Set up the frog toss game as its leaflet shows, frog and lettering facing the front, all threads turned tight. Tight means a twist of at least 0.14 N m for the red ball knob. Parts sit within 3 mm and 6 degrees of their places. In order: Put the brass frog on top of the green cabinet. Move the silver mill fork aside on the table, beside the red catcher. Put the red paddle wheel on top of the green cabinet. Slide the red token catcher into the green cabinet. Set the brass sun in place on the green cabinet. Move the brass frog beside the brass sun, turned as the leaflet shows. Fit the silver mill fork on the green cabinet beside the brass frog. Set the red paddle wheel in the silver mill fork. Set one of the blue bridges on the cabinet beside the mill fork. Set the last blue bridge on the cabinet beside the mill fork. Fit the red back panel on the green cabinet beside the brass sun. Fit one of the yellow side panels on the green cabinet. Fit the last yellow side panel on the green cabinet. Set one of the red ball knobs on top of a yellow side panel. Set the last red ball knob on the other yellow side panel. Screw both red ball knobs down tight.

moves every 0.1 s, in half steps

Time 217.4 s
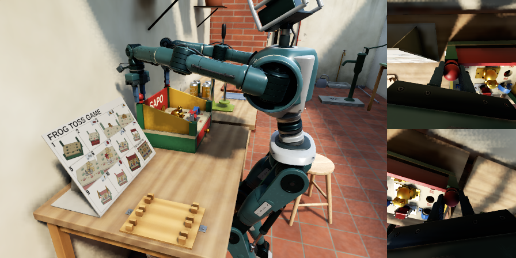C524 R464583602500600500485500599031e539537593 L442584521503600500559498580031e494530467

R503500495498622499500 L504500500500622500500e503498507
R503500495497620498500 L504500500500622500500
R503500495497620498500 L504500500500622500500
R501500494498620499500 L503500499500622500500
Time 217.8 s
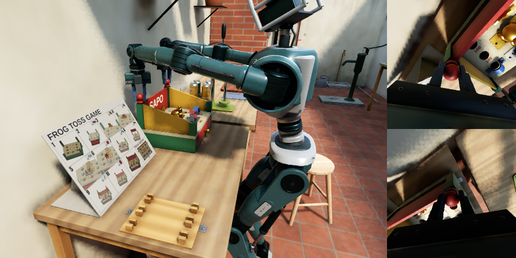C524 R465583602500600500566499575031e539537592 L442584521502600498600499506031e494530468

R501500494497622501500 L503500499500622500500
R501500494497620501500 L503500499500622500500
R500500496497620501500 L503500499500620500500
R500500496497620501500 L503500499500620500500
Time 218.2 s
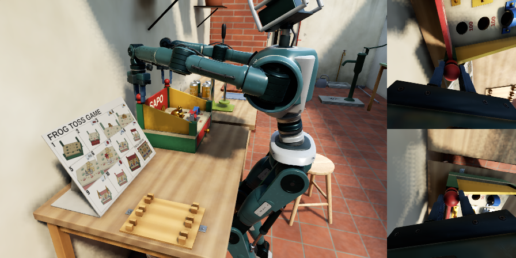C524 R465583602501600500600499498031e539537592 L442584521499600498569499427031e493530466

R499500497497622501500 L503500499500622500500
R499500497497620501500 L503500499500622500500
R499500497498620499500 L503500499500622500500
R499500497500618500500 L503500499500618500500
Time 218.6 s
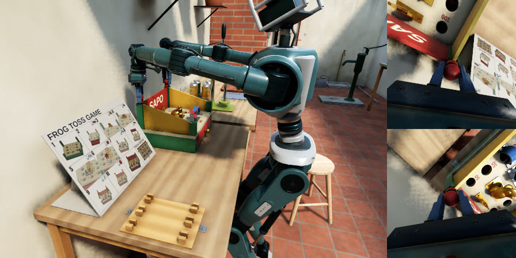C524 R465583602501600500563499422031e538537592 L442584521498600500489499401031e492531463

R499500497500596500500 L503500499500596500500
R498500499499570502515 L503500499500570500515
R498500499499538502500 L503500499500538500500
L500500500
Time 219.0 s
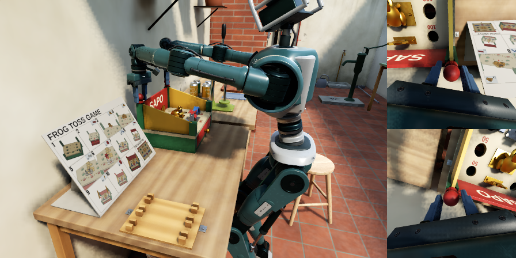C524 R465583602500600500525500403046e538538592 L442584521498600501448499414046e491531462

hold
R502500501
hold
hold
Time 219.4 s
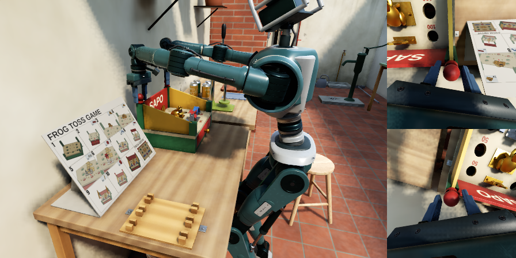C524 R465583602500600500525500403046e538538592 L442584521498600501448499414046e491531462

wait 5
L499500502
hold
hold
hold
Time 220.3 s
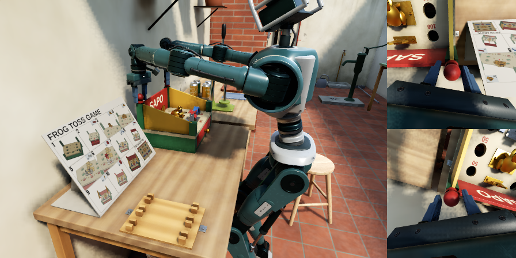C524 R465583602500600500525500403046e538538592 L442584521498600501449499414046e492531462

R498500499500478500500 L500500500500478500500
R498500499500450500500 L501500498500450500500e501490506
R500500500500418500500 L501498498500418500500
R501500498500394500500 L500498500500394500500
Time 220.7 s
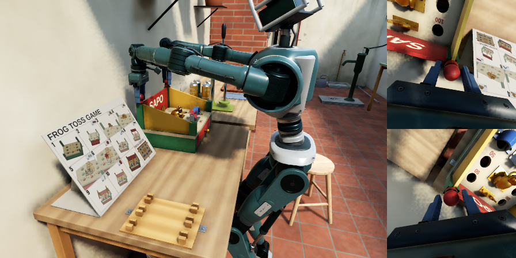C524 R465583602501600500563499422046e538537592 L442584521498600500489499401046e492530463

R501500498502382501500 L500500500500380500500
R499500497502378501500 L500502500500378500500
R500500500502378501500 L500500500500380500500
R499500497500378500500 L502500501500380500500
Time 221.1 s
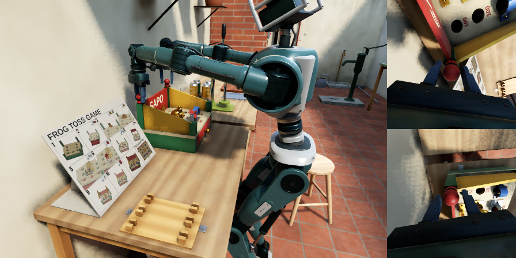C524 R465583601500600500600500498046e538537592 L442584521499600498569499427046e493530466

R500500500500378500500 L501500498500378500500
R501500498502380501500 L502502501500378500500
R503500499502380501500 L500500500500378500500
R502500501502378501500 L502500501500380500500
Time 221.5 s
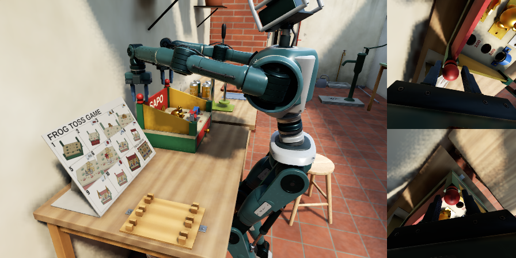C524 R465583601500600500566500575046e539537593 L442584521502600498600498506046e494531468

R500500500500378500500 L500500500500380500500
R500500500500378500500 L500500500500378500500
R502500501502380501500 L500500500500380500500
R502500501502380501500 L500500500499380502500
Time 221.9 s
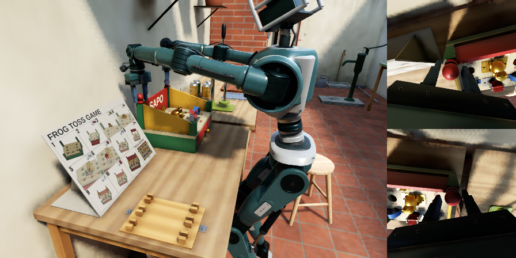C524 R465583601500600499495501600046e539537593 L443584521503600499568498573046e494531468

R502500501500378500500 L500500500499378502500e497488498
R500500500500378500500 L499500502500378500500
R500500500500380500500 L499500502500380500500
R502500501502380501500 L500500500500380500500
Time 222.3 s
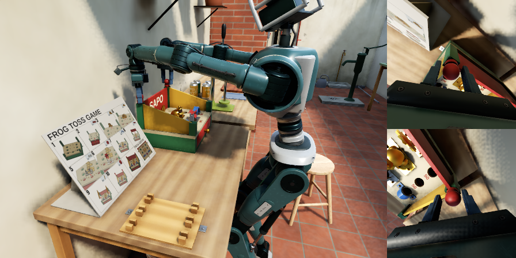C524 R465583601501600499414501551046e539537593 L442584521503600502477499597046e494529467

R501500503502380501500 L500500500500380500500
R501500503500380500500 L498500499500378500500
R499500502500380500500 L498500499500378500500
R497500501500378500500 L500498500500380500500
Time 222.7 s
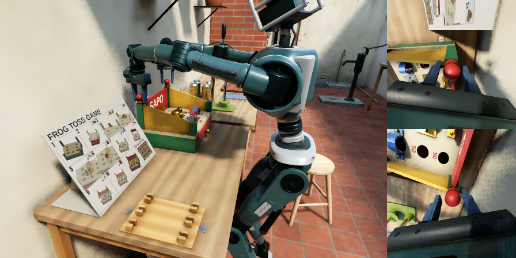C524 R465583602501600499405500468046e539537593 L442584521501600503410499544046e493527464

R497500501502378501500 L500500500500380500500e504482500
R498500499502382501500 L500500500500382500500
R500500500500404500500 L500500500500404500500
R500500500500430500460 L500500500500432500460
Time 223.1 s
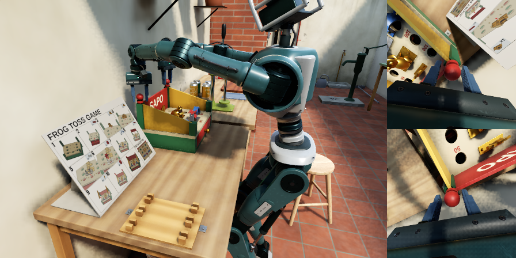C524 R465583602501600499453500411046e539537592 L442584521499600502404499471046e494524464

R498500499500462500460 L500500500500462500460
R500500500500488500460 L500500500500486500460
R500500500500500500464 L500500500500498500465
hold
hold
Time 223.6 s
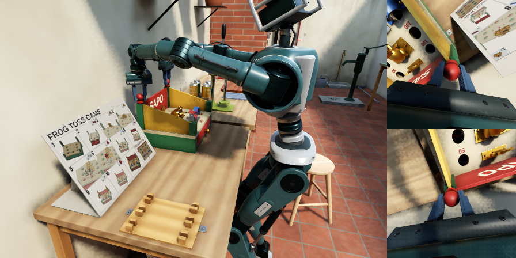C524 R465583602501600499463500407031e539537592 L442584521498600502408499461031e494524465

R500500500500504500500 L502500501501506498500
R500500500500522500500 L502500501501524498500
R500500500500548500500 L502500501500550500500
R503500499500582500500 L502500501500582500500
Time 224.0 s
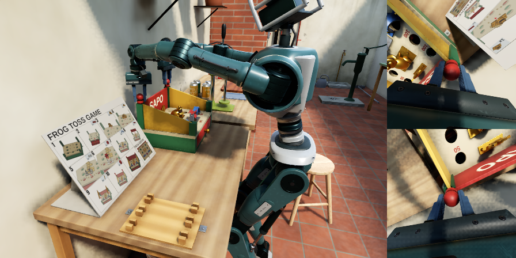C524 R465583602501600500442500418031e538537592 L442584521499600503401499484031e494524464

R503500499500608500500 L502500501500606500500
R503500499498618499500 L502500501500618500500
R503500499498620499500 L502500501500622500500
R504500498498620499500 L502500501500622500500
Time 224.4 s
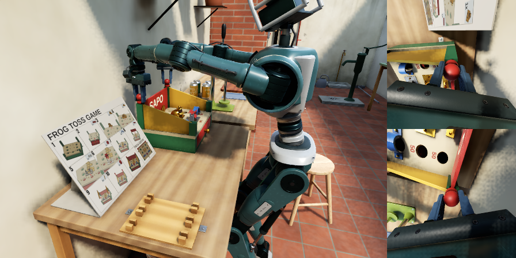C524 R465583602500600500402500478031e539537593 L442584521501600503416499555031e493526464

R504500498498622499500 L502500501500620500500
R504500498498622499500 L502500501500620500500
R505500496498622499500 L502500501500622500500
R505500496498620499500 L502500501500622500500
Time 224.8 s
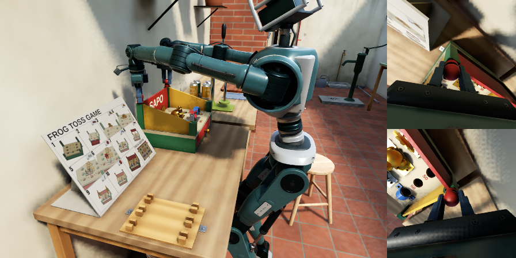C524 R465583602500600500428500570031e539537593 L442584521503600501499499600031e493529466

R505500496498620499500 L502500501500622500500
R506500494498620499500 L502500501500622500500
R506500494497622498500 L502500501500622500500
R504500493496622500500 L502500501500622500500
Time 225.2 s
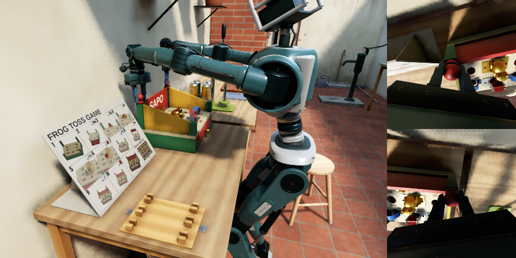C524 R464583602500600501507499600031e539537593 L442584521503600499576498565031e494531468

R504500493497622498500 L502500501500622500500
R504500493497620498500 L503500502502620501500
R502500492496620500500 L503500502503620499500
R501500494497620501500 L503500502500622500500
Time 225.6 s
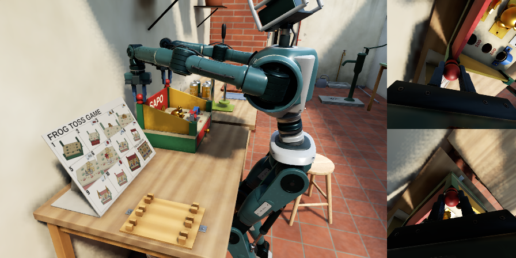C524 R465583602500600501581499559031e539537592 L442584521501600498599499484031e493531467

R501500494497620501500 L503500502500622500500
R501500494497620501500 L503500502500622500500e497492493
R500500496497620501500 L503500502501622498500
R499500494497620501500 L503500502501622498500
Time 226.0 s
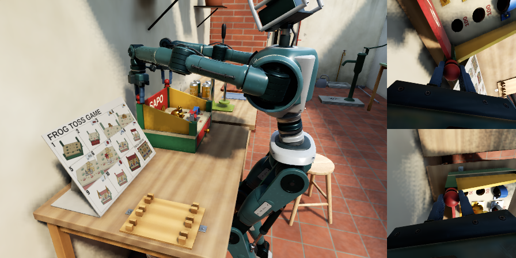C524 R465583602501600501597499476031e538537592 L442584521499600498551499414031e493530465

R499500494497620501500 L503500502500622500500
R499500497497622501500 L503500502500622500500
R499500497499618502500 L503498502500618500500
R499500497499596502500 L503498502498596499500
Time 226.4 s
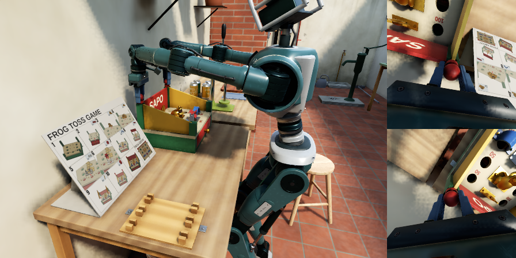C524 R465583602501600500547500412031e538537592 L442584521497600500470499405031e492531463

R499500497499568502515 L502498501498570499515
R499500497499538502500 L502498501500538500500
L503500499500514500500
hold
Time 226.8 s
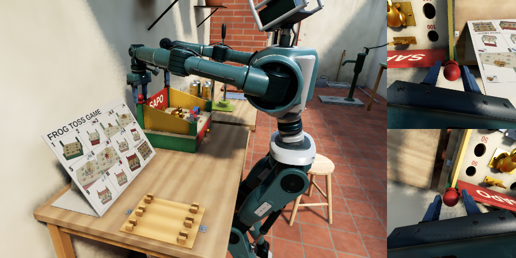C524 R465583601501600500524500403046e538538592 L442584521498600501448499415046e492531462

L500500500
hold
hold
R500500500500478500500 L500500500500476500500
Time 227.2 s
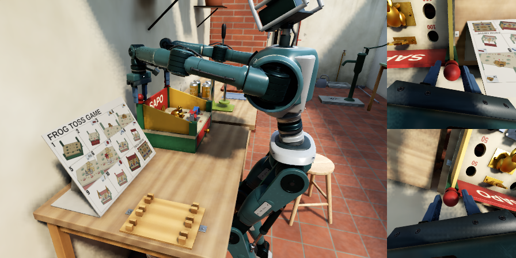C524 R465584602501600500526500403046e538538592 L442584521498600501449499414046e492531462

R500500500500450500500 L500500500500450500500
R500500500500420500500 L500500500500420500500
R498500499500398500500 L500500500500398500500
R498500499502386501500 L501500498500386500500
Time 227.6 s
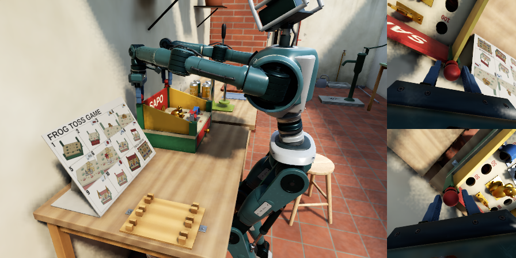C524 R465584601501600500577499436046e538538592 L442584521498600499508499400046e492531464

R499500497502384501500 L501500498500384500500
R501500498502384501500 L500500500500384500500
R501500498500384500500 L502500501500384500500
R500500500500384500500 L500502500500384500500e506496509
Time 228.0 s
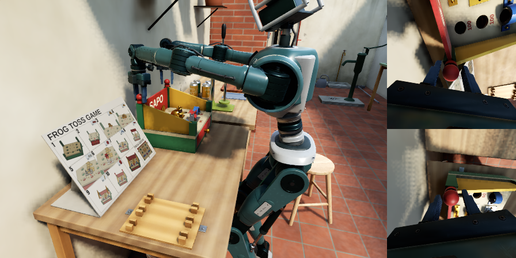C524 R465584601501600500599499514046e539538592 L443584521500600497580499440046e493531466

R501498498500382500500 L500500500500384500500
R501498498502382501500 L500500500500384500500
R502500501502384501500 L502500501500384500500
R502500501500384500500 L500500500500382500500
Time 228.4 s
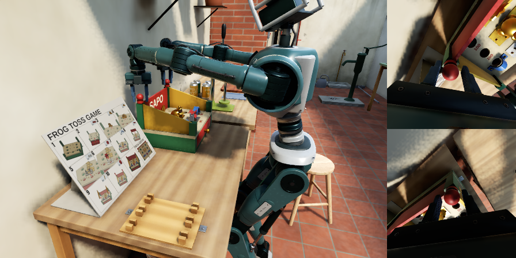C524 R465583601500600500555500583046e539537593 L443584521502600498598498519046e494531468

R500500500500384500500 L500500500500384500500
R500500500500384500500 L500500500500384500500
R500500500502384501500 L500500500500384500500
R502500501502384501500 L499500502500384500500
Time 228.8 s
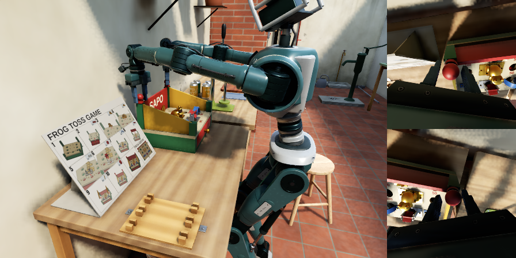C524 R465583601500600500475500597046e539537593 L442584521503600500552498586046e494530467

R502500501500382500500 L499500502498384499500
R501500503500382500500 L499500502498382499500
R499500502500382500500 L500500500499382502500e499484490
R501500503500384500500 L500500500499384502500
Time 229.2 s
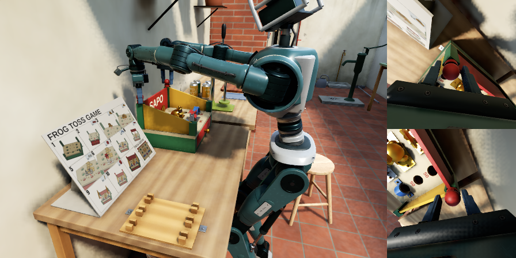C524 R465583602501600499411501546046e539537593 L442584521502600502470499595046e493529466

R500500500500384500500 L500500500500384500500
R500500500502384501500 L500500500500382500500
R500502500502388501500 L498500499500388500500
R499500502500406500500 L498500499500408500500
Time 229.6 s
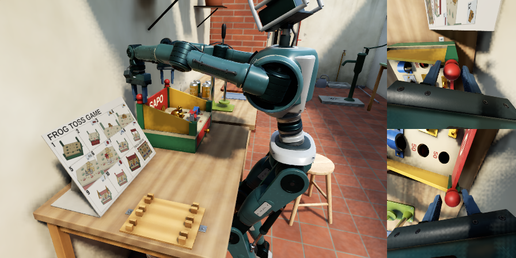C524 R465583602501600500406500467046e539537593 L442584521501600503410499544046e493527465

R499500502500434500460 L500500500500434500460
R498500499500464500460 L500500500500464500460
R500500500500486500460 L501500498500486500460
R502500501500498500466 L500500500500498500465
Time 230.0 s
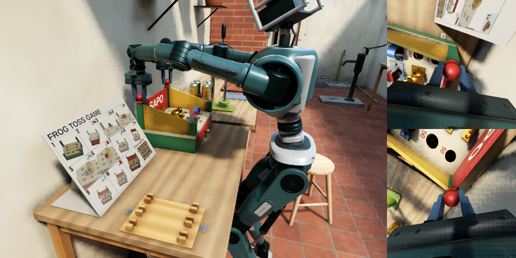C524 R465583602500600499416500446032e539537592 L442584521500600503402499522032e493526464

hold
hold
R502500501501506498500 L503500499500504500500
R502500501501524498500 L503500499500524500500
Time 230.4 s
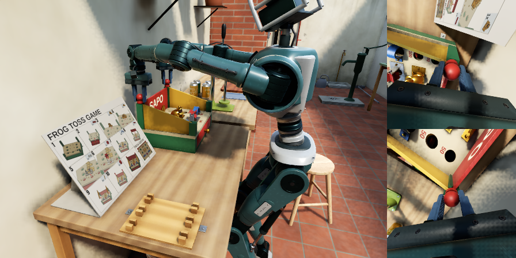C524 R465583602501600500414500449032e539537593 L442584521500600503403499525032e493526464

R503500499500548500500 L503500499500548500500
R503500499498578499500 L503500499500578500500
R503500499498602499500 L503500499500602500500
R506500499498614499500 L502500501500614500500
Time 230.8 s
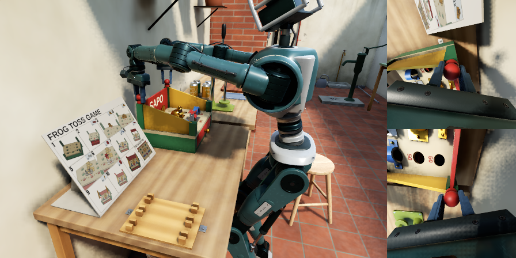C524 R465584602500600499400500505032e539537593 L442584521502600503434499575032e493527464

R506500499499618497500 L502500501500618500500
R506500499499618497500 L502500501500616500500
R505500496498618499500 L500500500500616500500
R505500496498618499500 L502500501500616500500
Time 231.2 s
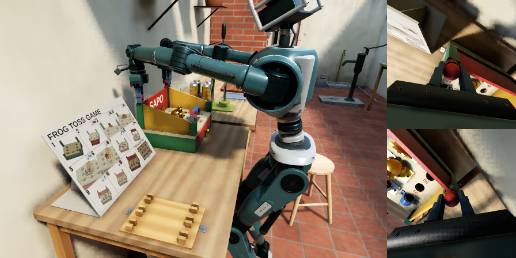C524 R464584602499600500438499578032e539537593 L442584521503600501512499599032e493530466

R505500496497618498500 L502500501500616500500
R506500494497618498500 L501500503500618500500
R506500494497618498500 L501500503500618500500
R504500493497616498500 L501500503502616501500
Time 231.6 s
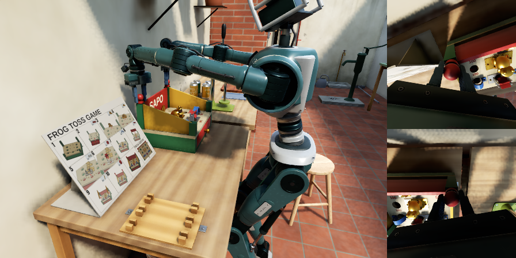C524 R464584602499600500507500600031e539537593 L442584521503600498576499565032e494531468

R504500493497616498500 L502500504502616501500e500492500
R502500492497616498500 L502500504501616498500
R502500492497618498500 L502500504501618498500
R501500494496618500500 L502500504501618498500
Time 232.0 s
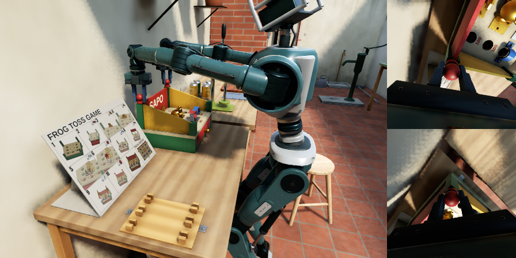C524 R465584602500600501584499554031e539538592 L442584520501600497597499478032e494530467

R500500493497618501500 L504500505501618498500
R500500493497618501500 L504500505501618498500
R499500494497618501500 L505500503501618498500
R499500494497618501500 L505500503501618498500
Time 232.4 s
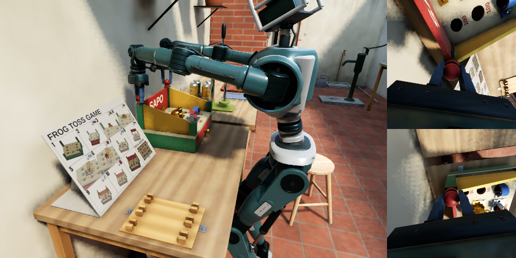C524 R465584602501600500596499473031e538538592 L442585521498600498548499412032e493530465

R500500496497618501500 L505500503501618498500
R499500497497618501500 L505500503500618500500
R499500497498614499500 L505498503500614500500
R499500497498592499500 L506498501499594497500
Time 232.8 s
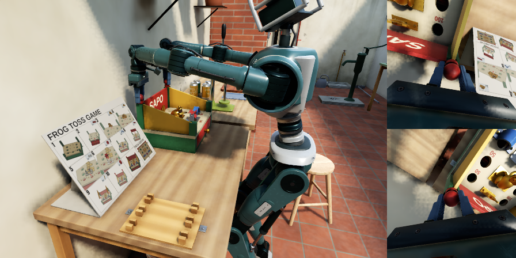C524 R465584602501600500546500411031e538538592 L442585521497600500469499405032e492531463

R499500497500566500515 L504498500499566497514
R499500497499538502500 L504498500498536499500
L503498499500514500500
hold
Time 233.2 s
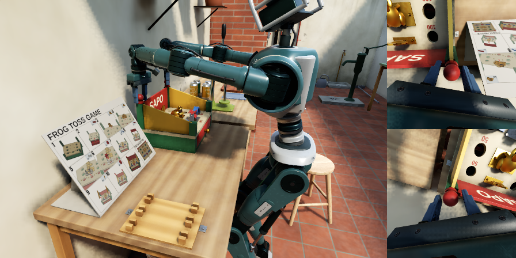C524 R465584601501600500525500403046e538538592 L442584521498600501448499415046e492531462

hold
hold
hold
R500500500500478500500 L500500500500476500500
R500500500500450500500 L500502500500450500500
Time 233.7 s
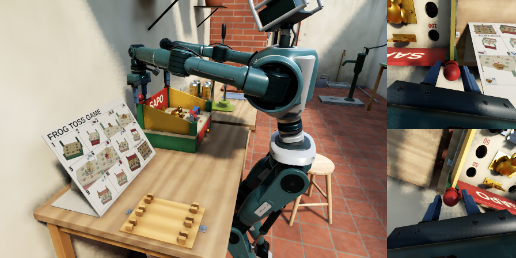C524 R465584601501600500535500406046e538538592 L442584521498600500458500409046e492531462

R500500500500420500500 L500500500500420500500
R500500500500398500500 L500500500500398500500
R498500499502388501500 L500500500500388500500
R499500497502384501500 L501500498500384500500e504492509
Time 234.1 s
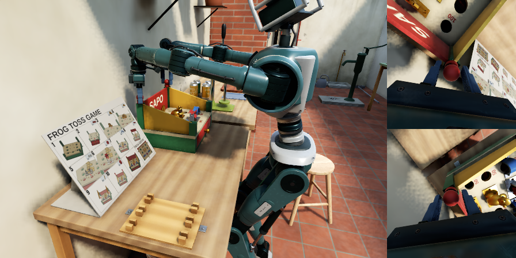C524 R465584601500600500588500453046e538538592 L442585521499600499529499404046e492531464

R501500498502382501500 L501500498500382500500
R501500498500382500500 L502500501500384500500
R500500500500384500500 L502502501500384500500
R498500499500384500500 L500500500500384500500
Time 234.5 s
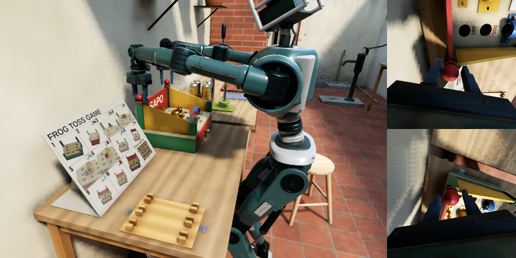C524 R465584601501600499594500535046e538538592 L442585521500600498591499458046e493530466

R501500498502384501500 L500500500500384500500
R501500498502384501500 L500500500500384500500
R502500501502384501500 L502500501500384500500
R502500501500382500500 L502500501500384500500
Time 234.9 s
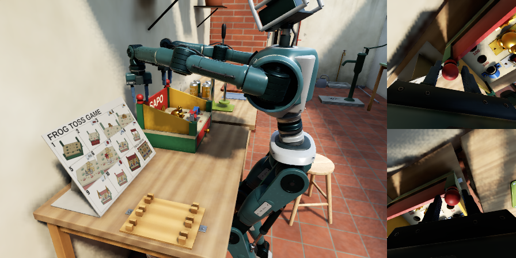C524 R465584601500600500537500593046e539538593 L443584521503600499592498539046e493531467

R502500501500382500500 L499500502500382500500
R502500501500384500500 L497500501500382500500
R500500500502384501500 L500500500498382499500
R502500501502384501500 L500500500498384499500
